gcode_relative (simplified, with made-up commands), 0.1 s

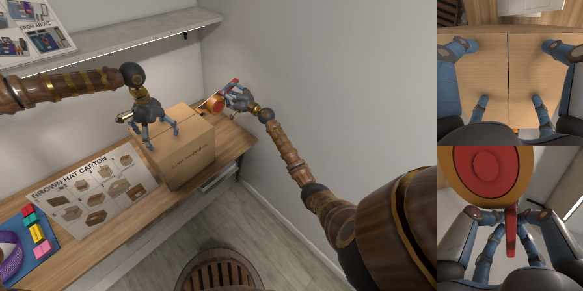R 930 -215 346, 85 52 0, 21 -34 92, 23, tips 0 -23 176, 21 5 175, 6 20 176, -19 -4 175. L 696 171 327, 1 0 -100, 23 97 0, 156, tips 0 88 179, 88 0 179, 0 -88 179, -88 0 179. Base. Camera 113 -15 907, 61 -11 -78, -18 -98 0

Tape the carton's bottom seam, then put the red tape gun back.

T1 G91 G1 X-3.0 Y5.1 Z19.1 A-4.4 B-2.8 C0.1 S8.0
T2 G91 G1 X0.0 Y0.0 Z0.0 A0.0 B0.0 C0.0 S155.6
